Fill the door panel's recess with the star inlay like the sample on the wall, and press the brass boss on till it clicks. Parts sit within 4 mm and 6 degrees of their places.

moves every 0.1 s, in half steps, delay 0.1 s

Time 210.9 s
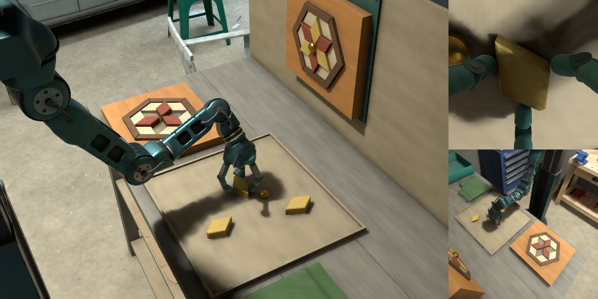C538 R497765544500600500418500557055t500465653i532518652m469518652e430720517

Rt500502500m502499500
Rt500505498i493496498m506497498
Rt500508497i489494496m510495496
Rt500508497i489494496
R500496500m509495497
R500478500
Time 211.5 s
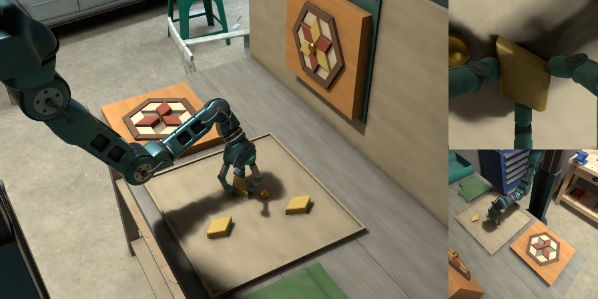C538 R497765544500600500418500557050t500468652i530517652m471516651e430720517

R498458504500498500500i489494496
R491440517500492500500
R477434536500482500500
R457450572499464498500
R439476601499450498500
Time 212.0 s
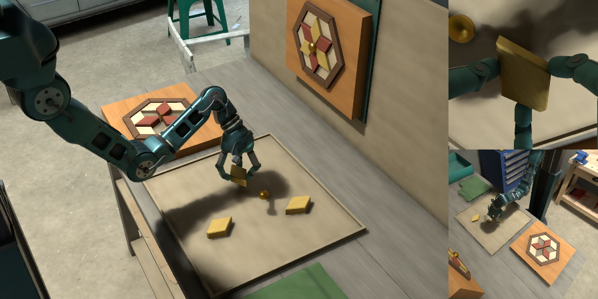C538 R494753549500600500413500550050t500468652i530517652m471516651e429719521

R429494617499442498500
R427498621499440498500
R427500621499440498500
R427500621500440500500
R428500620500440500500
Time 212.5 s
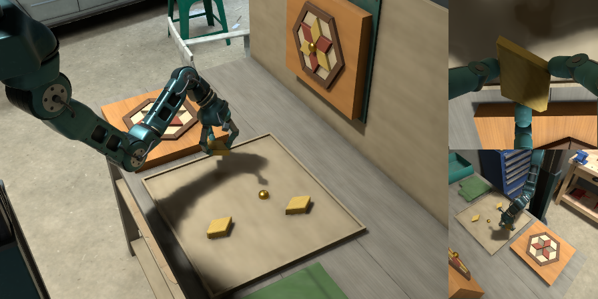C538 R476751579502600499400502500050t500468652i530517652m471516651e421718531

R427498621502440499500
R427500621502440499500
R427500621502440499500
R428500620502440499500m509496498
R430500618502442499500
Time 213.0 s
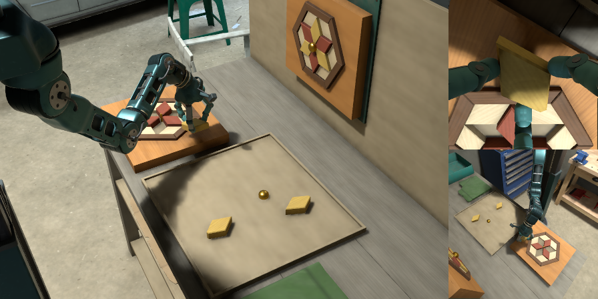C538 R457751610504600500414503448050t500468652i530517652m471516651e415711544

R435498612502446499500m509496498
R442498601502450499500m509496497
R458504573503464500500m509496497
R475508543503478500500m509496497
R491506517m509497497
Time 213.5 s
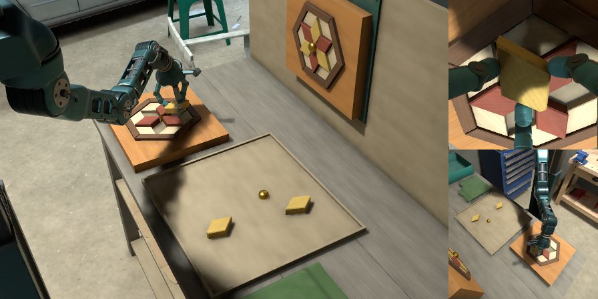C538 R443752635505600501443504418050t500468652i530517652m472516652e412700556

Rm509497497
Rm509497497
Rm509497497
Rm509497497
Rm509497497
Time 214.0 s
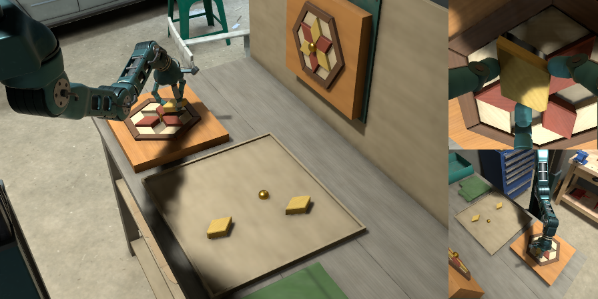C538 R442752636505600502445504417050t500468652i530517652m472516651e412699557

R502504499m509497498
R500512500499500498500m509497498
R500518500m509497498
R500520503499500498500m510497497
R498518501m510497497
R495510497498500501500m510497497
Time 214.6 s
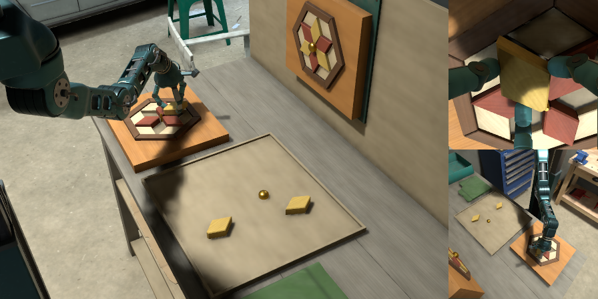C538 R442756637506600501444504417050t500468652i530517652m471516652e412699557

R493504495498500504500m510497497
R495500497496500508500m510497497
R500502500493500513500m509498497
R505504503490500520500i488493496m509498497
R507504505492500519500m509498497
